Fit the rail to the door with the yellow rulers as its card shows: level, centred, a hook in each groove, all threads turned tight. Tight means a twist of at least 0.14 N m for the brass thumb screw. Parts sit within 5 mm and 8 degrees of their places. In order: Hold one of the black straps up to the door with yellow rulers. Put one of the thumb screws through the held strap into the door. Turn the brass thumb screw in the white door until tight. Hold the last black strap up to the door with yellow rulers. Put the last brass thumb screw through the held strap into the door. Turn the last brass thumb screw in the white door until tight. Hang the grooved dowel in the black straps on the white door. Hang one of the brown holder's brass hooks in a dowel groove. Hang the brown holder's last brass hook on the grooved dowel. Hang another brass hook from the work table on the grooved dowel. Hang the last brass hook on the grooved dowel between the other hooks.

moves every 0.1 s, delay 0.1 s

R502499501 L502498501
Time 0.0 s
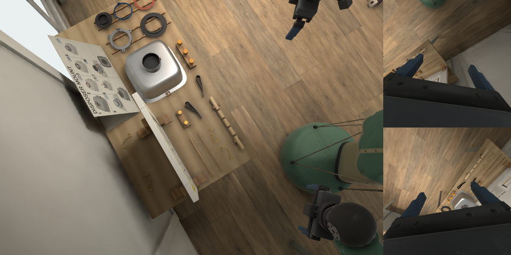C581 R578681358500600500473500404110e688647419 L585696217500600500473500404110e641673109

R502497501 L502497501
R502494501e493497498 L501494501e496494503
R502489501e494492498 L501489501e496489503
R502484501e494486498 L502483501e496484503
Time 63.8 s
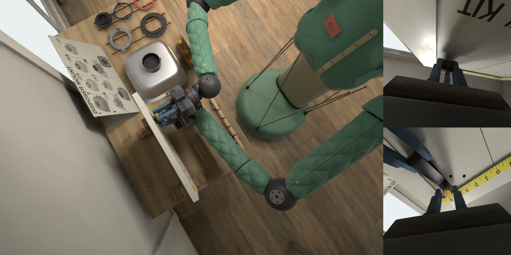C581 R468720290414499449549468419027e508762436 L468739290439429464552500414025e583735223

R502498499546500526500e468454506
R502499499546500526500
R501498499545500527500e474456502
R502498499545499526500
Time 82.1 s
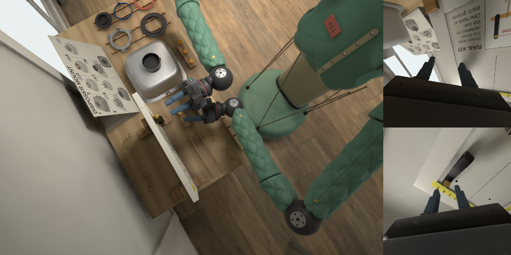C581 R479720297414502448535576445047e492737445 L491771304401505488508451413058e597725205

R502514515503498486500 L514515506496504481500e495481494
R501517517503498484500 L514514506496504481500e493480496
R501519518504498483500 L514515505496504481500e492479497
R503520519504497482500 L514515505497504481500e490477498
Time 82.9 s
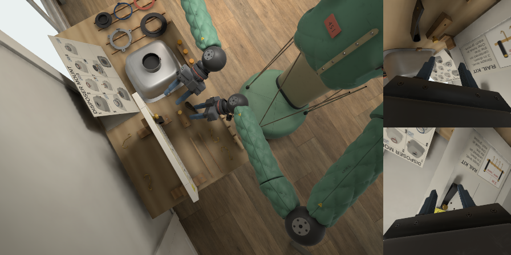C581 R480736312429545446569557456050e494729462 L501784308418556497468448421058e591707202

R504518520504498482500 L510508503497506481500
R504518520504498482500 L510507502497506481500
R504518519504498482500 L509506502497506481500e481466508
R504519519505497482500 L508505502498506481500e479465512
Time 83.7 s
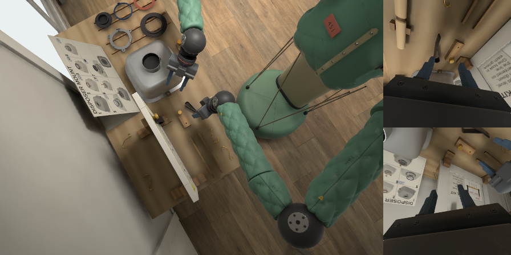C581 R482754330469581450593515467050e500715483 L508790310462593502430473434058e576678209

R505517520504497482500 L507502500498506481500
R505515519504498483500 L507503501498506482500
R505514517504498484500 L506505500498506483500
R504510513503498488500 L506513500499505487500e486504515
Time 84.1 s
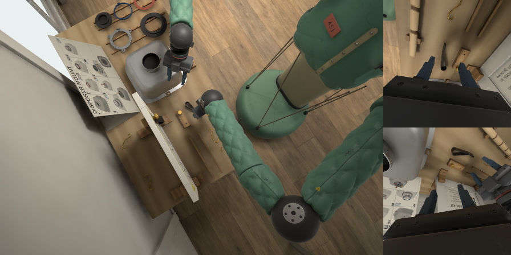C581 R483760337489588454595496470050e502712488 L509792310485599501420489440058e571672214

R503505508502499493500 L504520499500502493500
R502501503 L503520500
R502499500500500499500 L502515500500500499500
L501507500
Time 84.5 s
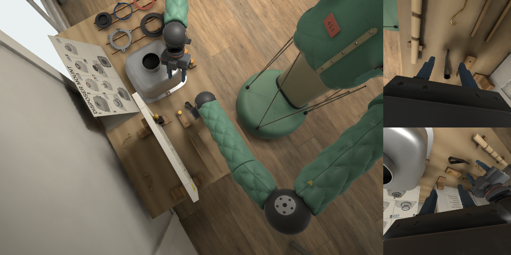C581 R484763340498590456595487471050e503711490 L510800311494600502418496443058e567675218

hold
hold
hold
hold
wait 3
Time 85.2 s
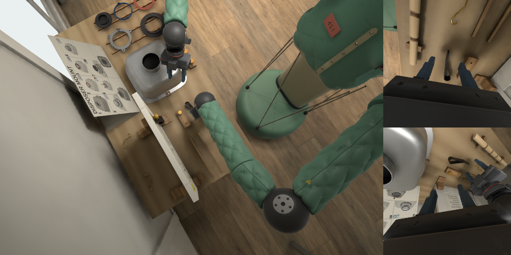C581 R484763340499589455595487471050e503711490 L510801311495600501418496443058e567677218

hold
L501502500500500501466
L501506500
L501512499
L500516499
L500517500499501500500e494513508
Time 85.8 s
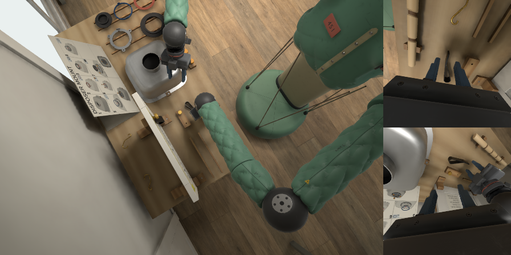C581 R484763341499589455595487471050e503711490 L510804310494600501418496443025e567679219

L500515500e494511508
L500511501e496511506
L501509500e497511505
L501507500
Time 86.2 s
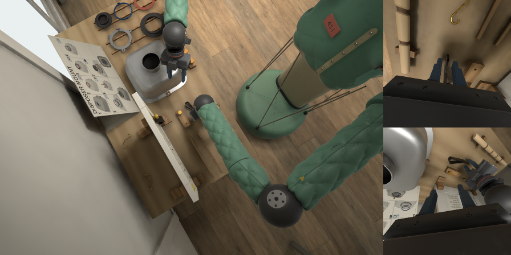C581 R484763341499589455595487471050e503711490 L510811311494600501417496444024e565684221

L501507500
L501505500
L501503499
R502499500
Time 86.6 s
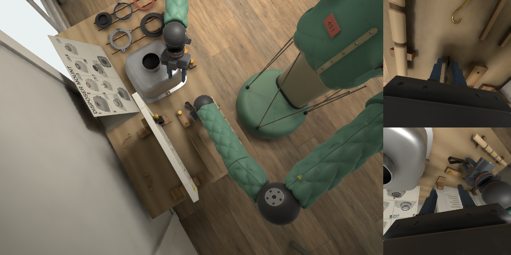C581 R484763340499589455595487471050e503711490 L509814311494600501417496444024e565686222

hold
L502498500500500500476
hold
hold
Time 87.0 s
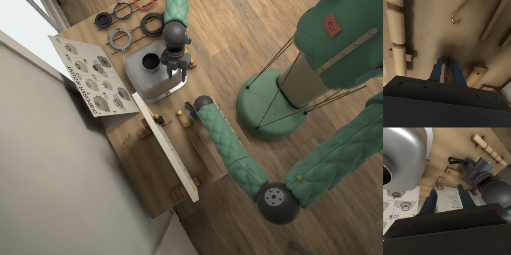C581 R484763341499589455595487471050e503711490 L509814311494600501417496444014e565686222

L501499500
hold
hold
L501496500
L501493500
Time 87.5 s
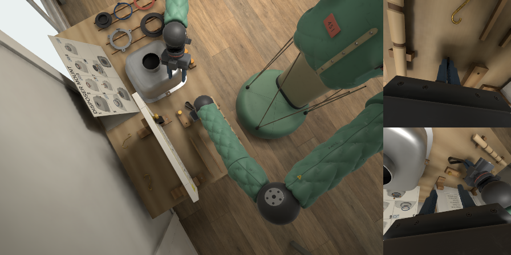C581 R484763341499589455595487471050e503711490 L509814311494600501417496444004e565686222

R502499498500499498500 L502487500
R503500497501498495500 L502482500
R504501495501497490500 L502479499e500490499
R504502492501496485500 L501479499500500501500e500489499
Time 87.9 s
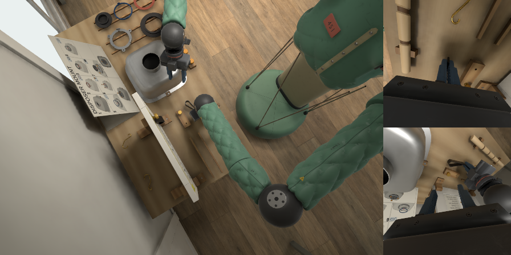C581 R484764340504590456595482473050e502711489 L510809311494600501417496444004e565683220

R504503491501495483500 L501481500501500503500e502491497
R505503491502495482500 L500484500501501505500e503493496
R505502491502495482500 L498483499502503510500
R506502490501494482500 L497482499502504514500
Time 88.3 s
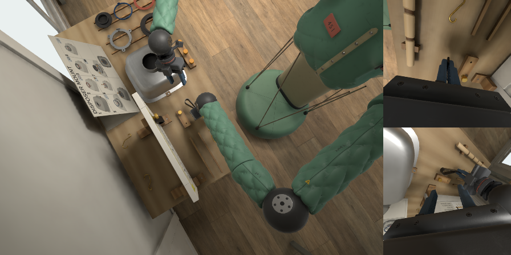C581 R486766336533585460588457479050e498716481 L509801311486599502417490445004e568676217

R505501490501494482500 L497479499503504517500
R505501491501495481500e490514473 L497477500503504518500
R504501491502495482500 L496477500503504519500
R504501492502495482500 L496477500502505519500
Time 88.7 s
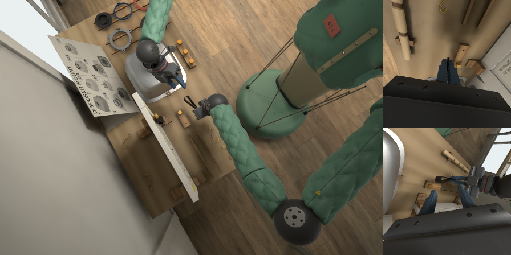C581 R487767333555575464576437484050e496720474 L507793310465594507418474449004e574676211

R505501492501495482500 L496478500502505518500
R504501493501495484500 L497480500502504516500e518513485
R503500494501496488500 L498484500502503513500e515512488
R502499496501498493500 L500489500502502508500e509509494
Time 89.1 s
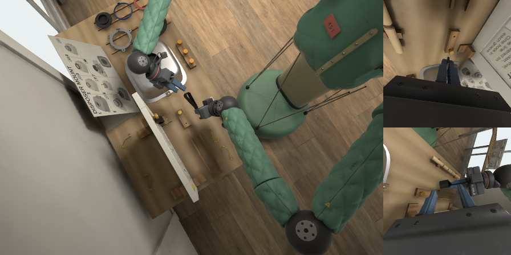C581 R488767329575559470558420488050e494727463 L505784310443581513425454453004e584681202

R502499499500499497500 L501495500501501504500e504505497
hold
R501498500500500500500
hold
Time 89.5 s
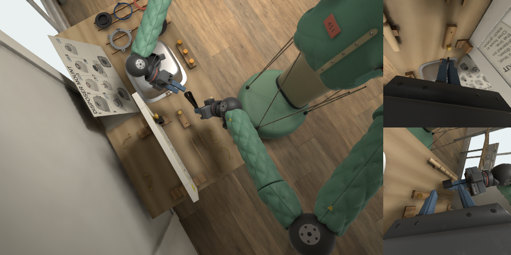C581 R488768329577557471556418488050e494728462 L505783310440579514426452453004e585682201

hold
R502499499
hold
L501499500
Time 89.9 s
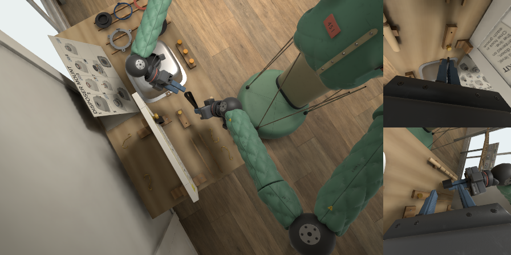C581 R488768329577557471556418488050e493728462 L505783310440579514426452453004e585682201

hold
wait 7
R505501499
R509503497
R514507496501501500500
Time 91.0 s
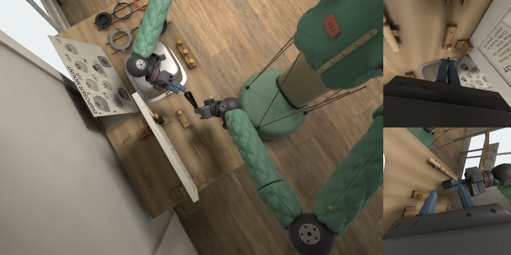C581 R489768328577557471556418488050e494728462 L505783310440579514426452453004e585683201

R517510495
R516510495
R513507495
R509504497
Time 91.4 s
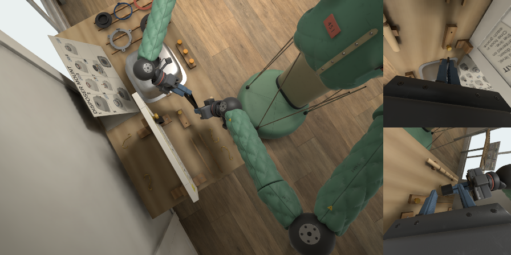C581 R496773326577557471556418487050e495731461 L505783310440579514426452453004e585683201

R506502498
hold
hold
R501498500500500500460
R501498500500500500460
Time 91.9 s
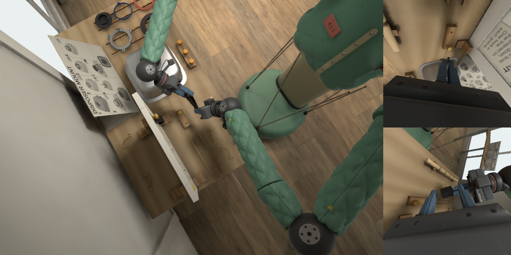C581 R497774326577557471556418487050e495732461 L505783310440579514426452453004e585683201

R501499500500500500460
R502499499500500501460
R502499499500500501473
hold
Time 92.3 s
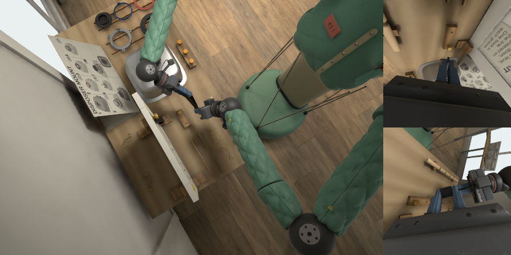C581 R497774326577557471556418488025e495731461 L505783310440579514425452453004e586682201

hold
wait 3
L501498500500499501526
hold
hold
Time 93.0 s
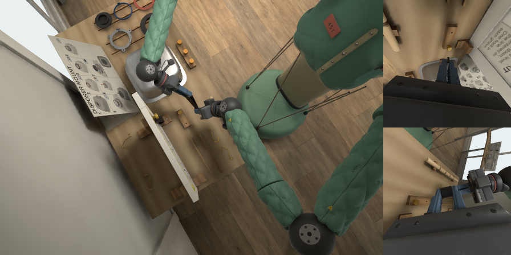C581 R497774326577557471556418487025e495732461 L505783310440579514426452453019e586683201

hold
R501498500
hold
L502498499
L504496498
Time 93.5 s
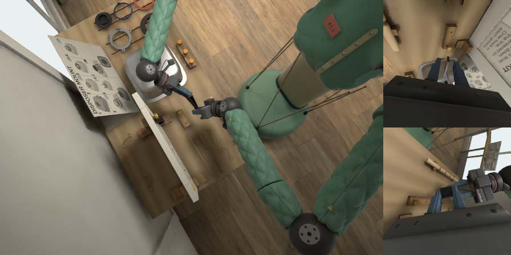C581 R497774326577557471556418487025e495732461 L505783310440579514426452453030e586683201

L508493495
L512489493
L515487491
L516485491
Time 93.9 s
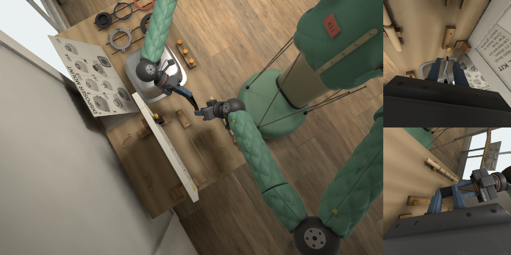C581 R497774326577557471556418487025e495732461 L508780308440579514426452453030e588681199

R502496504 L513488492
R502493510500499500500 L509491495e504491497
R503487521500497500500 L505495497
R506480533501494500500
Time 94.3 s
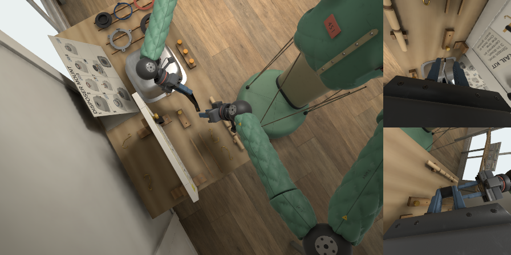C581 R497772328577557471556418488025e495731463 L512776305440578514426452453030e593678195

R507474542501492500500 L501500500500499499518
R508473543501492500500 L498501501500498497500
R507476538501493500500e503481521 L493503502500495494500
R504484526501495500500 L486506503501492490500
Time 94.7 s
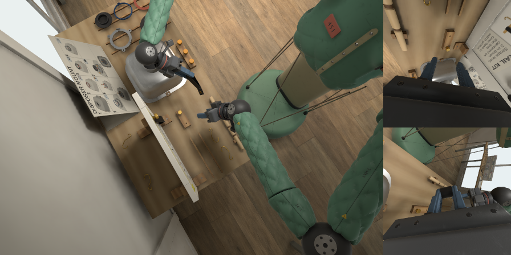C581 R500761347579558481558419493025e498721477 L511777306443581511426455450048e590676197

R502490515501497500500 L482508504501489488500
R502495506 L480508505501487486500
L481507505501487486500
L480507506501487486500
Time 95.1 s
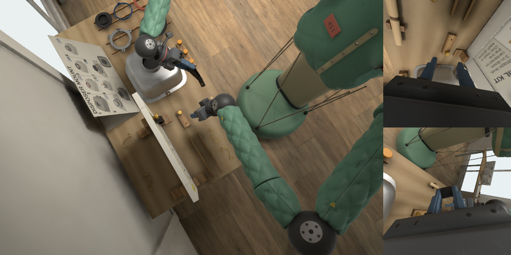C581 R500759351580558483558419494025e498718479 L503780307456590505428468438048e581674204

L481508506501487486500e472499526
L482508506501487485500
L481507506501488486500
L481507507501488486500
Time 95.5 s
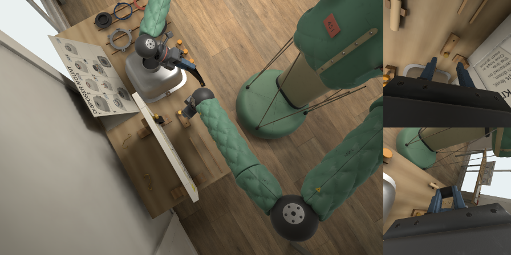C581 R500759351580558483558419494025e499718479 L495784310476597500436484425048e570672214

R501499499 L481508506501487486500
L482509505501488487500
L487513505501491490500
L492520503501494494500e488522518
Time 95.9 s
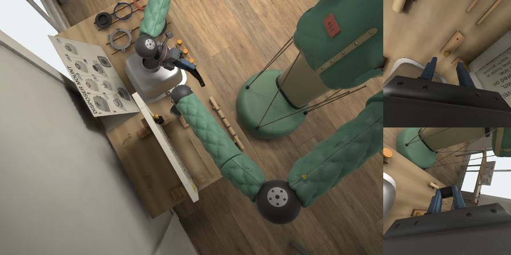C581 R500759351580558483558419494025e498718479 L486790313497600499449498414048e561679226

L498522501500497497500
L501517500500499499500
L501510500
hold
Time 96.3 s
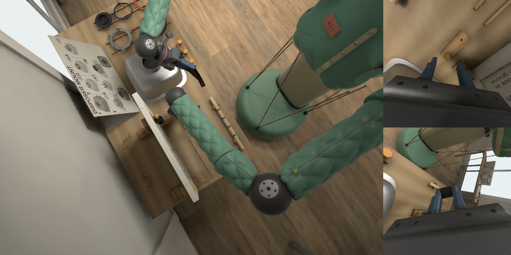C581 R500759351580558483558419494025e498718479 L485797313500600500451500413048e559684228

hold
hold
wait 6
L502502500500500500484
L502506500
